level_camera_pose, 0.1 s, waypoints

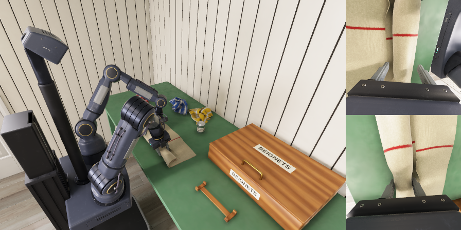R -59 765 792, 18 98 11, 83 -21 51, 45. L -142 748 939, -31 93 -19, -79 -36 -49, 78. Base. Camera 794, 0 55 84, 100 1 0
R485691448518598511583479551045 L465687485469593481421464451078 B500500500

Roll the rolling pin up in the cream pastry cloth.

R487691449488599493584514552040 L465687485496600498415495448078 B499500500
